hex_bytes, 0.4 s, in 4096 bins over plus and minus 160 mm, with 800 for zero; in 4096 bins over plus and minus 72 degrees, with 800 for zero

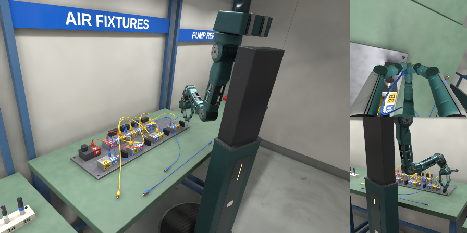R 170 649 1425, 28 96 4, 61 -14 -78, 4, tips 0 -13 152, 3 2 147, -12 7 151. Base. Camera 730, 5 41 91, 99 -12 0

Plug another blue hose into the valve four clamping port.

7BA7DA8807FF7F9803F8C8007CA81A84782E82B7AB831830800800800
